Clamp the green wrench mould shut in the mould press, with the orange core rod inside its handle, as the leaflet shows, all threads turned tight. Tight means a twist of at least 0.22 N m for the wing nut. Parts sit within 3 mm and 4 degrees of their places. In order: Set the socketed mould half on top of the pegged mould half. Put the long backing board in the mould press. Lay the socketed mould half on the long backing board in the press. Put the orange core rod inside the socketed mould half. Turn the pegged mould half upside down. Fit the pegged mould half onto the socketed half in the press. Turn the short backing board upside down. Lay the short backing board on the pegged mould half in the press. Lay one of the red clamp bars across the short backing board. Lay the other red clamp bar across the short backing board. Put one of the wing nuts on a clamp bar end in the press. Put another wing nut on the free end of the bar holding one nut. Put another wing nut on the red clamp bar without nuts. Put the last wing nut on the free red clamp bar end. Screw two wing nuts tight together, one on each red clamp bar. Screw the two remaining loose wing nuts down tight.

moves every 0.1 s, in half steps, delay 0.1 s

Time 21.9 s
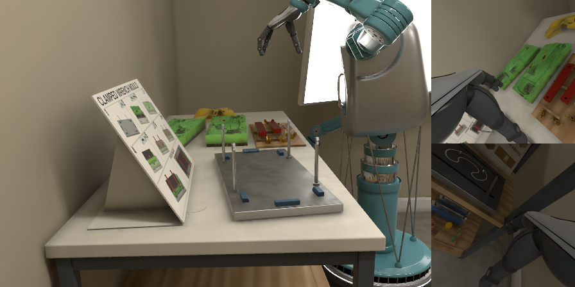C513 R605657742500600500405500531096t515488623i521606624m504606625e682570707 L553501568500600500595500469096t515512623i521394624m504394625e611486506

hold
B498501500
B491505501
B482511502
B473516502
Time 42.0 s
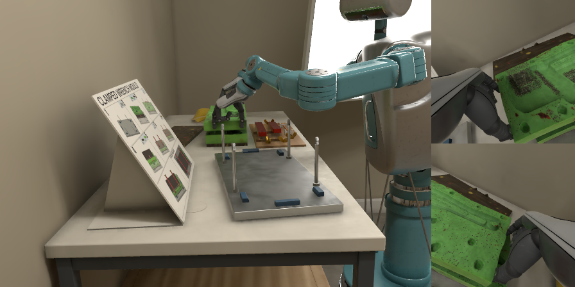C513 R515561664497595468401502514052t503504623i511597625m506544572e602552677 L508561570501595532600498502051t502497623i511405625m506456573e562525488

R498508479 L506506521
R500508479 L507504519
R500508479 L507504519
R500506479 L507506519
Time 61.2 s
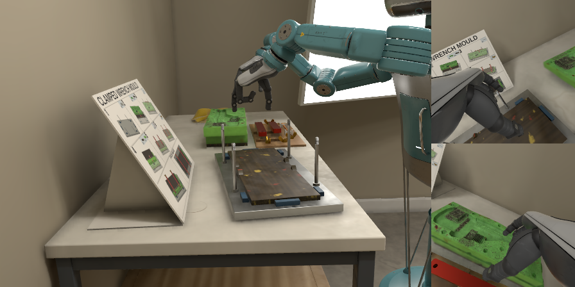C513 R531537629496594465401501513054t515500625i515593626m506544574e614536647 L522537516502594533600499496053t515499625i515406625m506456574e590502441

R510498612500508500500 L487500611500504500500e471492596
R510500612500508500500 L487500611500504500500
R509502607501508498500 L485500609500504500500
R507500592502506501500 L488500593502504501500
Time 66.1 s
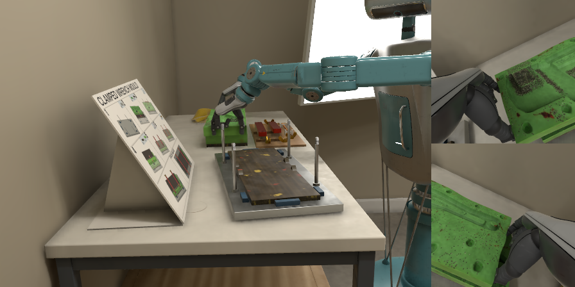C513 R514565665496595468401501516052t502502623i511595625m506544572e606544666 L507565568501595533600498501054t505500623i512407625m506456574e577517495

R495500463 L508494530t522498502i505500501
R494490467 L508486528t523498501
R495472467 L509468526t524498501
R496452465 L510448522t526497501i506501501e501468509
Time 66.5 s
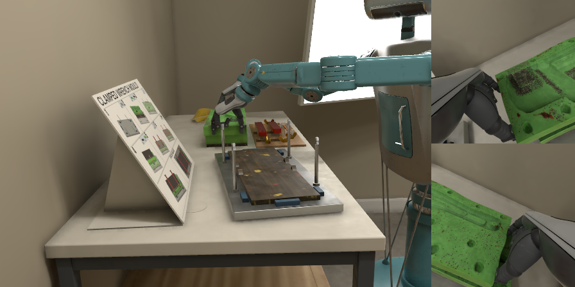C513 R514564664497595468401503516052t501503623i511596624m506544572e606544666 L507565569502595532600498501054t505500623i513407625m506456574e577516496

R500434454 L515428507t527497501
R504430434494492505500 L521426486t528497501
R504440407 L522438461506498502500t526498501i506502501
R505450389497492503500 L524448443t527497501
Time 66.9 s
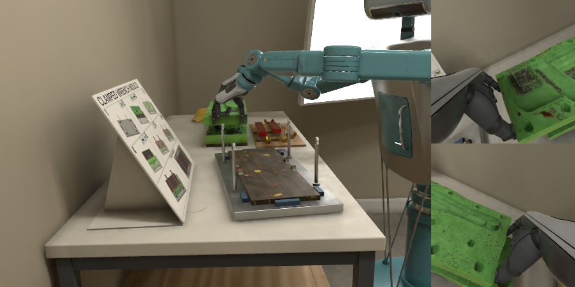C513 R514553657497595468401502515051t501504623i511596624m506544572e604541665 L508554563501595532600498501053t507499624i514406625m506456574e577510491

R509454381 L526450435504498499500t527497500i506502501e513472423
R509454381495492503500 L527450433t521498501i504501501e516472428
R509456381495490503500 L528450435506498502500t511500501i501501500m500500499e523476425
R509456381 L526452435506498502500t509500501
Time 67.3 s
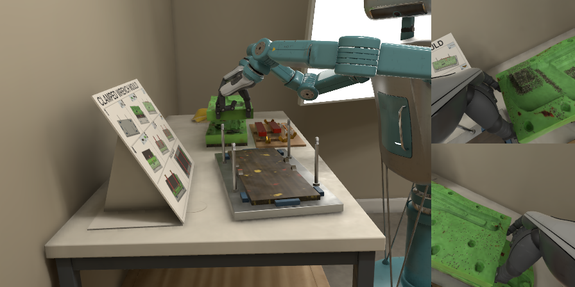C513 R516546638498595468401503513051t501504623i511596624m506544572e600541662 L512547543501595532600498503053t507499624i514406626m506456574e580506472

R511454382494492505500 L527450433504498499500t509500501i502501500m500500498
R512454385494492505500 L526450430
R511456384497492503500 L525450432504500501500
R511456382497492503500 L526454430e539486441
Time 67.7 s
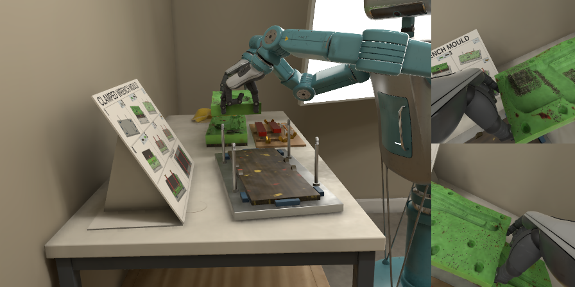C513 R517539618498594467401502511051t501503623i511596624m506544572e594541655 L516539524500595532600497506053t502498623i511405625m506456572e587503456

R513460383495490503500 L526456430503502503500e540486445
R513464383 L525460432503502503500e541490450
R513470383497492503500 L523466432504502501500
R516474381497492503500 L524472430504502501500
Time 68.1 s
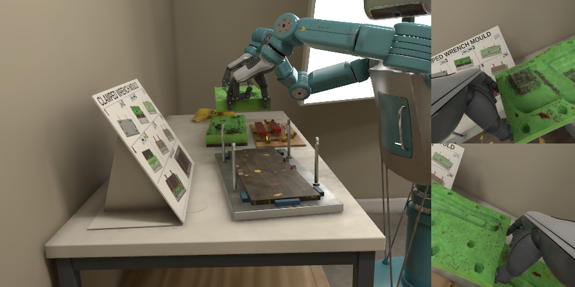C513 R519534598499594467400502509051t501503623i511596624m506544572e586538645 L519534504499595533600498509053t502498623i511405625m506456572e596502442

R516482379495490503500e471486439 L524480428503502503500
R514486379 L524484428503502503500
R516490379497492503500 L524488428503502503500
R516492379497492503500 L522490427503502503500
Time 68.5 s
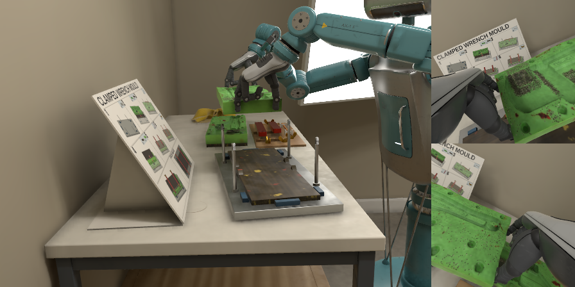C513 R521532577500594467400502507051t501503623i511596624m506544572e581536634 L524532483499594533599497511053t502498623i511405625m506456572e607504432

R516494379495490503500 L522492427503502503500
R516492379e482472442 L522490427
R519492378497492503500e482450457 L522492427503502503500
R518492380497492503500e484444455 L522490427e539502481
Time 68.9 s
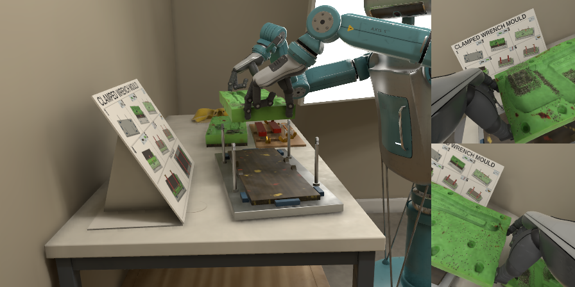C513 R523534556501595468400503504052t501503623i511596624m506544572e577533622 L528534462498594533599497513053t502498623i511404624m506456572e617508424

R518492380495492503500e490458438 L520490427501502502500
R519492384495492503500 L519490431
R517492396 L515490444
R516490415 L512490462503504503500
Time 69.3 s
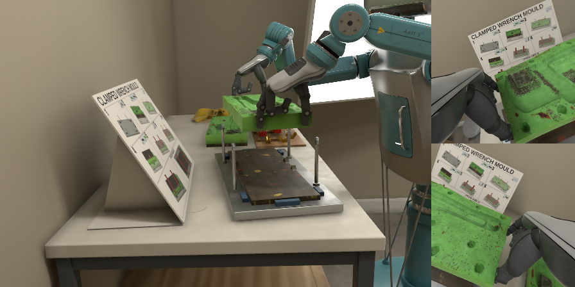C513 R525535535502595468400503502052t501503623i511596624m506544572e575525611 L532535442498594533599497516053t502498623i511404624m506456572e626509420

R513486443494494505500 L507488490
hold
R510486480
hold
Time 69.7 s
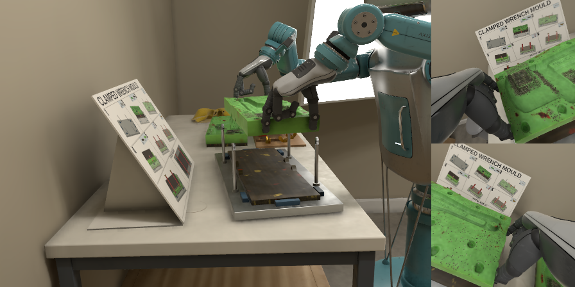C513 R525535529502595468400502501052t501503623i511595624m506544572e575524604 L533535436497594533599497516052t502497623i511404624m506456572e628510419

R510490480 L499490525
R510506480 L498506527
R512526481 L498526527
R512548481 L498548527
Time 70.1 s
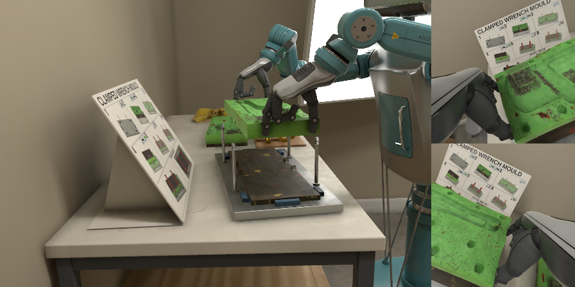C513 R525538529502595468400502501052t501503623i511595624m506544572e575525604 L533538436497594533599497516052t502497623i511404624m506456572e629511419

R512560481495496503500 L500562527
R514566483e508540507 L499568529
R512564483e508536507 L498566529503506503500
R512552481495496503500 L498554527
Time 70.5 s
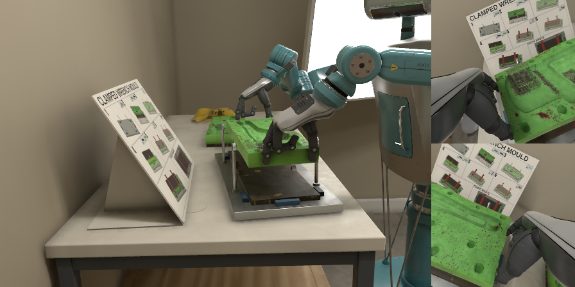C513 R526554529502595468400502502052t501503623i511595624m506544572e577535607 L533554436497594533599497516052t502497623i511404624m506456572e631514418

R512538481 L498540527
R510514480 L498514527
hold
hold
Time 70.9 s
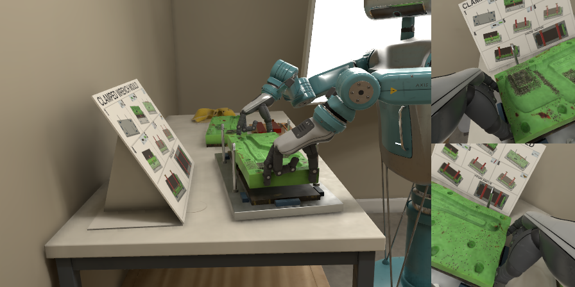C513 R526564530502595468400502502052t501503623i511595624m506544572e578541609 L534563436498594533599497515052t502497623i511404624m506456572e631517418

hold
R508496480 L496500526503506503500
R508506480 L494510527
R508510480 L494514527
R508506480 L496510526
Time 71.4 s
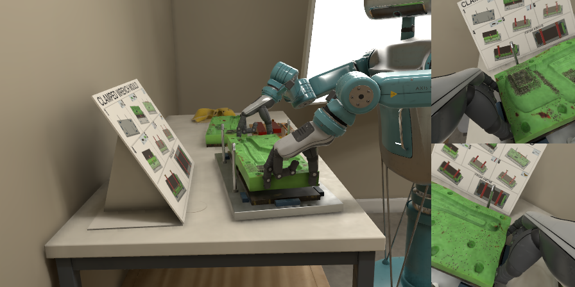C513 R526566530502595468400502502052t501503623i511595624m506544572e579542609 L534566436498594533599497515052t503497623i511404624m506456572e631517418

R509504478495496503500 L498508527
R509502478 L496506526
R508504480 L497506524
hold
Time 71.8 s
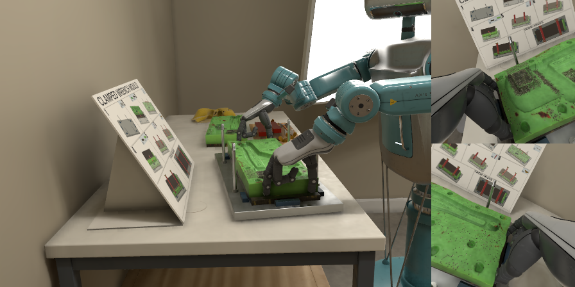C513 R526568530501594467400502502052t501503623i511595624m506544572e580544610 L533569436497594533599498515053t503498623i511404624m506456572e631518418

R507502483 L498504520
R508502488 L498504514
R506502494 L497502510
R505502497t512499501 L499502504502504501500t511501501
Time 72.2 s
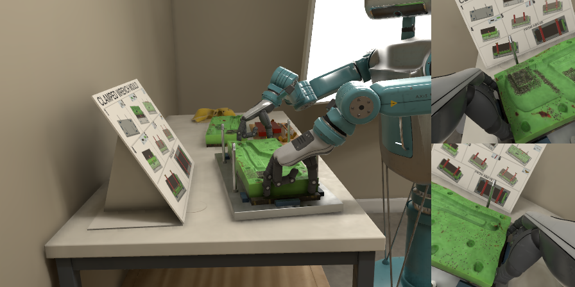C513 R526568530501594467400502502052t502503623i511595624m506544572e580544610 L533569436497594534599498514053t504498624i511405625m506456572e631518418

R503502505499494504500t511497501i503498501 L501502498501508502500t510502501i503501501
R501504511499490504500t509495501i502501501m500500501 L502500492501510504500t509505501i503498501m500500501
R499502518499490504500t508493501i501504501m500500502 L502500486501510504500t508506501i503496501m500500502
R496500526499494504500t506493500i501504500 L502498480501508502500t507507500
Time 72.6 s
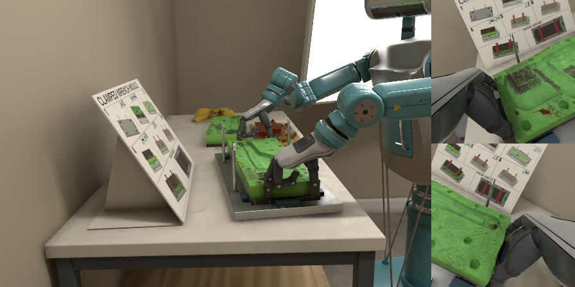C513 R526569532501594466400500497053t509501624i514595625m506544572e580545614 L533569433497594534599500510054t509499624i512405625m506456572e631519418

R496498534t505494500e501498536 L502498473499506502500t506506500i503496500
R497498537t502498500 L503496470t504504499e498494499
R497498524i500502499 L503496478500500500500t501500500
Rt499501500i500503499 L501496490t499498500i499501500m500500499
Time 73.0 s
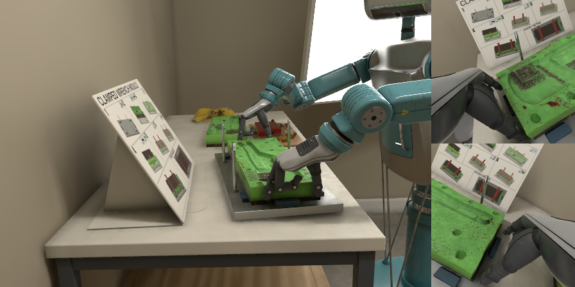C513 R526569539501594466400499495061t516493625i515596627m506544574e581546621 L534569428497594534600501506064t516507625i516400626m506456574e631519418

R499498502 Lm500500501
Lm500500499
Lt499498500i500501500m500500501
L499500502500498500500t499496500i500504500
